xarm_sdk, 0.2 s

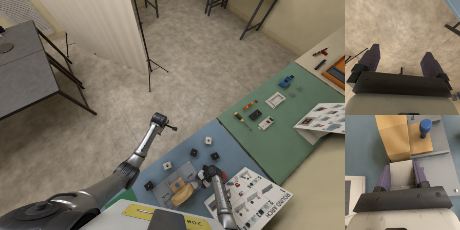R 100 -172 870, -57 58 -58, 71 70 0, 45. L 431 123 984, 1 -2 -100, -93 37 -2, 94. Base. Head 10 68. Camera 216 10 1803, 37 7 -93, 17 -98 0
right.set_servo_cartesian([100.1, -172.1, 870.3, -179.8, -54.5, 134.4])
right.set_gripper_position(405)
left.set_servo_cartesian([430.8, 123.0, 983.9, -179.0, -1.1, -111.7])
left.set_gripper_position(850)
base.move(0.0, 0.0, 0.0)
head.move(10.0, 68.0)

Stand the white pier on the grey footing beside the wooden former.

right.set_servo_cartesian([99.6, -171.1, 862.3, -179.9, -54.5, 134.5])
right.set_gripper_position(316)
left.set_servo_cartesian([431.2, 122.9, 984.0, -179.0, -1.1, -111.7])
base.move(-0.2, 0.1, 0.0)
